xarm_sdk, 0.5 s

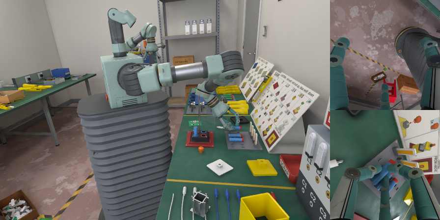R 517 -220 50, 50 -41 -76, -6 -90 43, 17, tips 0 -16 146, 13 7 145, -16 9 146. L 304 450 315, 0 0 -100, 50 -87 0, 142, tips 0 82 147, 71 -41 147, -71 -41 147. Base. Camera -86 -995 532, 27 89 -37, 94 -32 -8
right.set_servo_cartesian([517.5, -220.0, 50.1, 150.4, -28.4, 11.0])
right.set_gripper_position(103)
right.move_thumb(0.0, -16.4, 146.1)
right.move_index(13.1, 7.1, 145.0)
right.move_middle(-16.1, 9.3, 146.2)
left.set_servo_cartesian([303.7, 450.4, 314.8, 179.9, -0.1, 30.0])
left.set_gripper_position(850)
left.move_thumb(0.0, 82.0, 146.6)
left.move_index(71.1, -41.0, 146.5)
left.move_middle(-71.1, -41.0, 146.5)
base.move(0.0, 0.0, 0.0)

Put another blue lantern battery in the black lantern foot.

right.set_servo_cartesian([492.1, -247.0, 77.2, 162.8, -17.9, 4.0])
right.set_gripper_position(13)
right.move_thumb(0.0, -12.7, 144.2)
right.move_index(12.3, 6.5, 144.6)
right.move_middle(-12.5, 5.3, 144.5)
left.set_servo_cartesian([303.8, 450.7, 314.6, 179.9, -0.2, 30.0])
base.move(0.1, 0.1, 0.0)
